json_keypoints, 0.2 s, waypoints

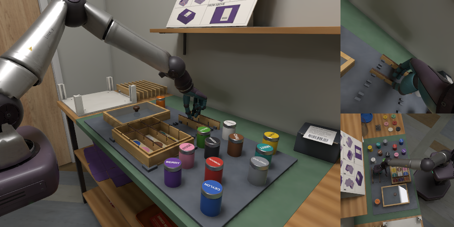R 676 20 67, -1 0 -100, 100 1 -1, 12, tips 15 33 124, 24 60 125, 7 60 125, -10 40 66, -21 39 60. Base. Camera 93 -549 394, 59 72 -37, 77 -64 -1
{"arm": {"points": [677.3, 19.6, 187.3, 660.4, 19.9, 67.4, 692.3, 20.3, 67.2], "thumb": [14.5, 33.2, 124.1], "index": [24.1, 59.9, 125.4], "middle": [6.6, 60.2, 125.2], "ring": [-10.1, 40.1, 66.5], "little": [-21.5, 39.1, 60.0]}, "base": [0.0, 0.0, 0.000]}

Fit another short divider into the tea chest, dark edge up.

{"arm": {"points": [675.6, 15.9, 175.6, 659.7, 16.1, 55.6, 691.5, 16.2, 55.6], "thumb": [14.6, 33.1, 124.1], "little": [-21.2, 39.1, 60.1]}, "base": [0.0, -0.1, 0.000]}
